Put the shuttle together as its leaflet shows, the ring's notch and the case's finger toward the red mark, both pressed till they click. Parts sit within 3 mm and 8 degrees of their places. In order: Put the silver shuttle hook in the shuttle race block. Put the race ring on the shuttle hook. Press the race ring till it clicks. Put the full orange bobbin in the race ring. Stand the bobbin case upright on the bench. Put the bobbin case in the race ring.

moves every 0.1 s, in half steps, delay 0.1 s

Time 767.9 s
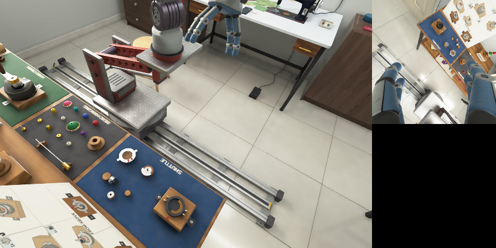C551 R528573385479586454409466478126t518426647i518574647m482574647r482426647e490491489

hold
R497506490504496501500t500504500i500496500m500496500r500504500
R495518474513490504500t500507500i500493500m500493500r500507500
R488530457523484505500t500510500i500490500m500490500r500510500
R483540444529478504500t500510500i500490500m500490500r500510500
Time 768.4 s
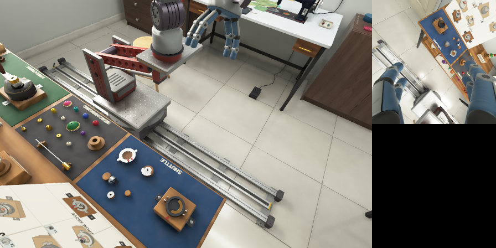C551 R527575382479588458410466472121t518432647i518568647m482568647r482432647e492491486

R477548430531472502500t500509500i500490500m500490500r500510500
R471558419532466500500t500507500i500490500m500490500r500510500
R462564414532462496500t500505500i500489500m500489500r500511500
R456568411529462490500t500505500i500489500m500489500r500511500
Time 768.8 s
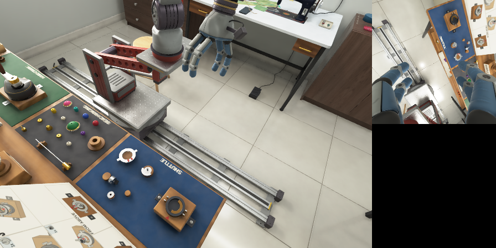C551 R522586368485596475419474447097t518443647i518556647m482556647r482444647e498493469

R450568414522462487500t500506500i500489500m500489500r500511500
R446570414518462484500t500507500i500489500m500489500r500511500
R443570419512464482500t500508500i500489500m500489500r500511500
R439570423508464481500t500509500i500489500m500489500r500511500
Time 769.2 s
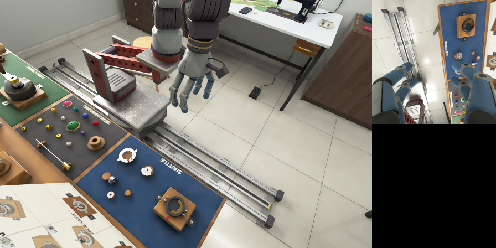C551 R512600351500599489435492425076t518450647i518543647m482543647r482457647e498501447

R436568428503466479500t500509500i500488500m500488500r500512500
R432570430501468480500t500509500i500488500m500488500r500512500
R431574434497470480500t500509500i500489500m500489500r500511500
R429576439493470479500t500509500i500494500m500494500r500506500
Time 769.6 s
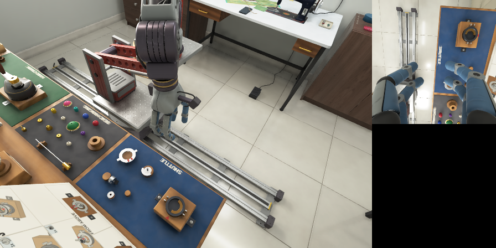C551 R499614336515599494454502411052t518461647i518529647m482529647r482471647e490511428

R432576446489472481500t500510500i500496500m500496500r500504500
R438574456490476483500t500511500
R451570466490482487500t500505499i500491498m500491498r500509498
R462566475492486489500t500514495i500477491m500477491r500523491
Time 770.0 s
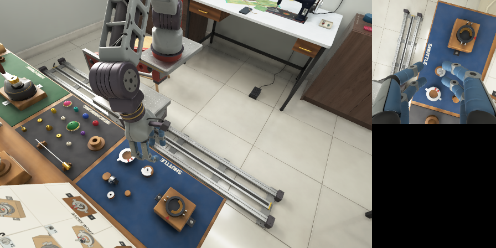C551 R486629326529595493471502404034t518474647i518524647m482524647r482476647e480523414

R478554487495490493500t500502500i500501500m500501500r500499500
R491542495497494496500i500507502m500507502r500493502
R500526500
hold
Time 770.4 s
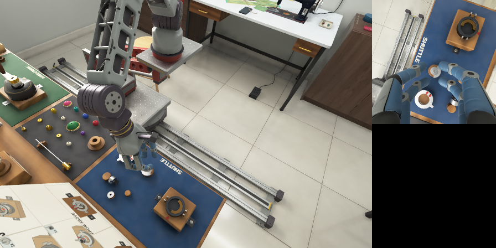C551 R482640323534594492477500403026t518478646i518520646m482520646r482480646e475531408

R500502500
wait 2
R502502500t500501500i500499500m500499500r500501500
R506514501500500498500t500505500i500496500m500496500r500504500
R510530501t500506500i500495500m500495500r500505500
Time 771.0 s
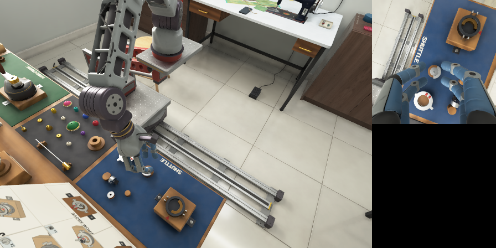C551 R482640323534594492477500403030t518477647i518522647m482522647r482478647e475532407

R512540500t500504499i500495499m500495499r500505499
R512538498500498500500t500514494i500480492m500480492r500520492
R510530499t500502499i500497499m500497499r500503499
R508522497500500500500t500509497i500488496m500488496r500511496
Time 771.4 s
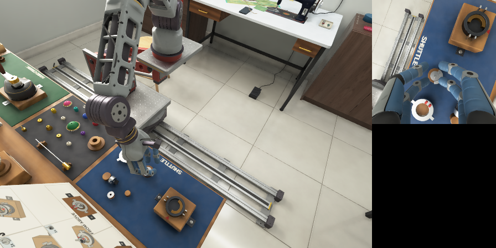C551 R485647323535593492478500402014t518485645i518514645m482514645r482486645e475535405

Rt500494503i500509504m500509504r500491504
R502504500m500508503
Rm500511504r500491504
Rt500497501m500505501r500496501
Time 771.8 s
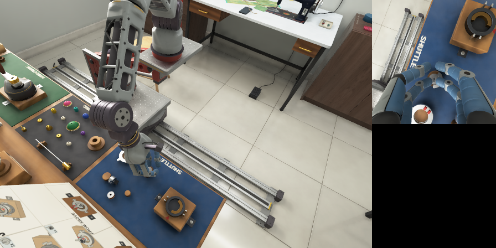C551 R486650323535593492478500402011t518486646i518513645m482513645r482487645e476537404

Rm500501500
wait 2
Rt500503500i500497500m500497500r500504500
Rt500505500i500495500m500495500r500505500
Rt500505500
Rt500505500i500495500m500495500r500505500
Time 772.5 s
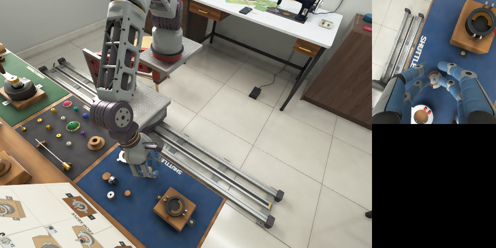C551 R486650323535593492478500402013t518486647i518515647m482516647r482485647e476537404

Rt500505500i500495500m500495500r500505500
Rt500505500i500495500m500495500r500505500
Rt500505500i500495500m500495500r500505500
Rt500504500i500495500m500498500r500501500
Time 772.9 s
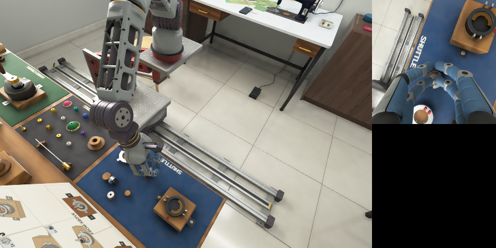C551 R486650323535593492478500402001t518492647i518509647m482510647r482490647e476537404

R500494500500502500500t500507497i500489495m500488495r500512495
R502480498500504500500t500517489i500475484m500473484r500527484
R507466489500516500500t500512493i500482490m500481490r500520490
R515458476500534500500t500503497i500494496m500491496r500509496
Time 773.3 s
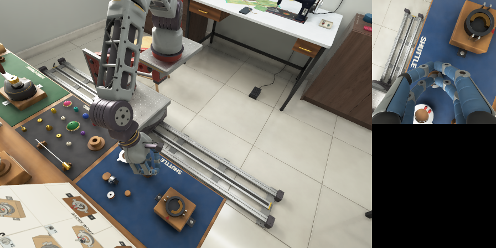C551 R486649323535593492477500403000t518495646i518506646m482508646r482492646e476536405

R524462465500550500500t500499499i500499499m500497498r500504498
R528470456500558500500i500499499m500496498
R528482456500562500500i500499499
R527486456500562500500
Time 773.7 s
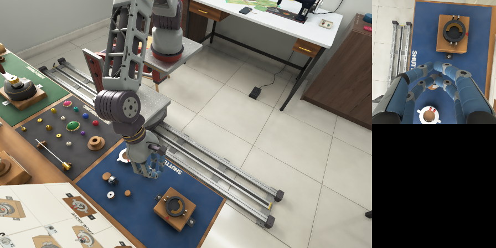C551 R490641316531593482448500414000t518493645i518506646m482509646r482492646e480532407

R527490458500560500500
R525492458500560500500
R525494458500562502500
R525494458498562502500t500502500i500498499
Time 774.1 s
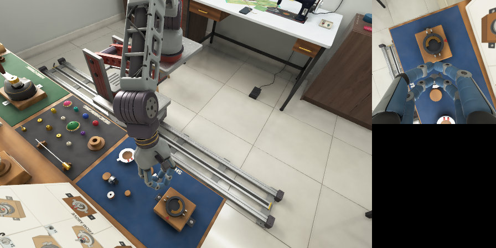C551 R495639307521594471417501444000t518493645i518507645m482509646r482492646e486532406

R527498460498562500500
R527498458500562500500i500497499
R530502456500562500500
R532502453500560502500t500502499
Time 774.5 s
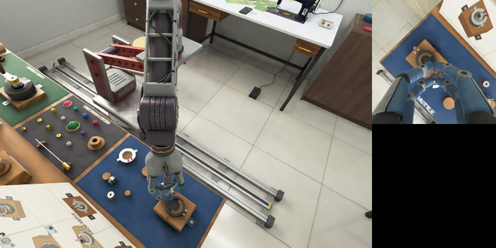C551 R500638299506594465401501484000t518493646i518507645m482509646r482492646e493536404

R529508460498550502500
R520516471498536500500
R512516484498520500500
R505508493500508500500t500502500
